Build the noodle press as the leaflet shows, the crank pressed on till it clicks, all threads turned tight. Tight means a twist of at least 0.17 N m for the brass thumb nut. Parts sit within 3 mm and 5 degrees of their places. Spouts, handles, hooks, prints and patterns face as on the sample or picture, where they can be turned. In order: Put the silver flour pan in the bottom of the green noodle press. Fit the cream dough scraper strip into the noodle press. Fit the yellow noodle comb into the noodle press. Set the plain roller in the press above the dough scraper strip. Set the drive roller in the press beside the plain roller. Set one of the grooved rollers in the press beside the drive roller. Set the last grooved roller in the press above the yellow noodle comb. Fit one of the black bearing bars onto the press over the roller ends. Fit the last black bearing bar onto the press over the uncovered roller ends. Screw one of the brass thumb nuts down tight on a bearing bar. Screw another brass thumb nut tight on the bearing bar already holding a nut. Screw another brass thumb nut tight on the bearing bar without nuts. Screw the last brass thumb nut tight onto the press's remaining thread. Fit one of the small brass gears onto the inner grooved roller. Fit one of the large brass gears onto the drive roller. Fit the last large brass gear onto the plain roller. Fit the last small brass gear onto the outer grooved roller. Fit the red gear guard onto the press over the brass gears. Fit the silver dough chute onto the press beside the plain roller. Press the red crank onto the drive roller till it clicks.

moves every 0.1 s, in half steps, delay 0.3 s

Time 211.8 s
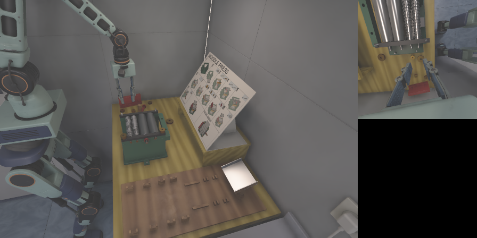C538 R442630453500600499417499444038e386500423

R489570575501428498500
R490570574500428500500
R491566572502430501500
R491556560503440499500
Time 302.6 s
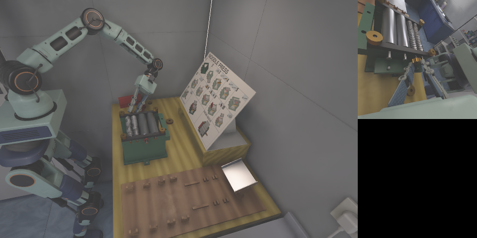C538 R450641445468553421432430481023e407550478

R501500494
hold
hold
R500500500500500500510
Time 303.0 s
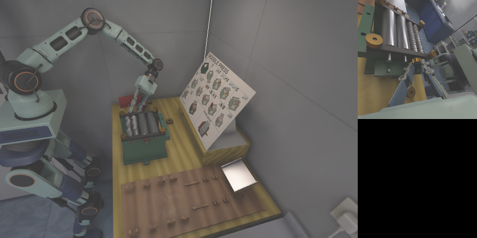C538 R450641443468553421432430481023e408549478

R500500500500500500504
hold
hold
hold
hold
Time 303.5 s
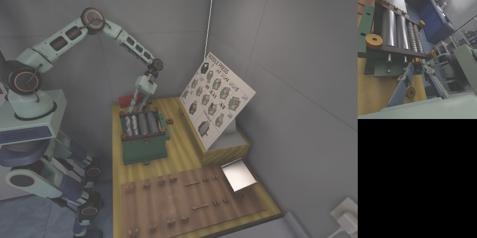C538 R450641443468553421432430481027e408549478

R504494509
R508488521502498504500
R510484530511494509500
R509484531522490518526
R503488530537484527500
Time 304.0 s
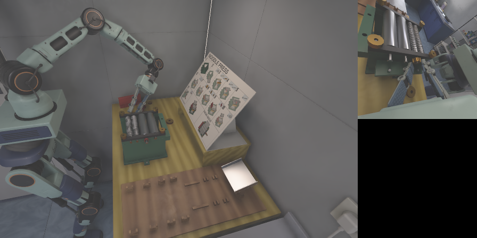C538 R451639445468553421433429480027e408549478

R501496526549478535500
R499500525556470539500
R498506527559466541500
R493514526560464544500
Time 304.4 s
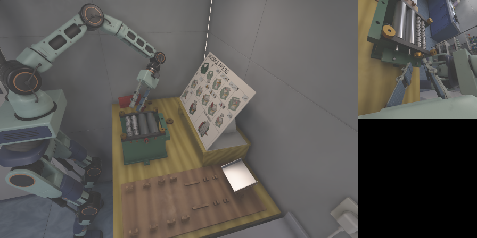C538 R452637452465565433451426454047e410541471

R491524523557464544500
R490536520555462545500
R487550518554464547500
R481564512548466548500
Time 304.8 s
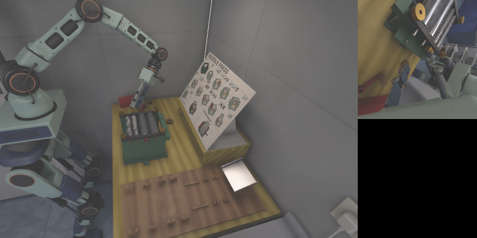C538 R451640457457578454490445417053e416535459

R482570506542470547500
R482566503532476540500
R486556501522484532500
R489540498514490523500
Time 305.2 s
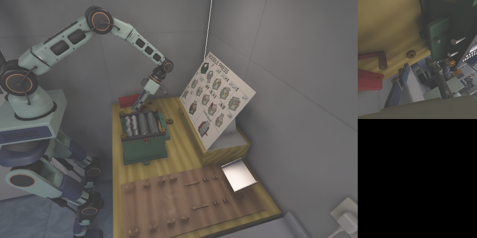C538 R447653460440573468527481405053e429546451

R492526498508494514500
R497512498
R498504499502500501500
hold
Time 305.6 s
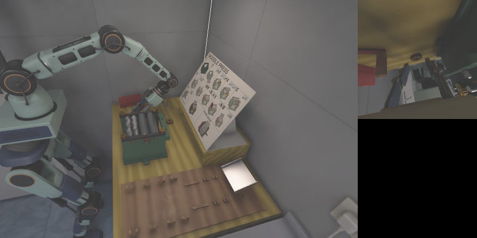C538 R445662459429564471537499407053e436560450

hold
hold
hold
hold
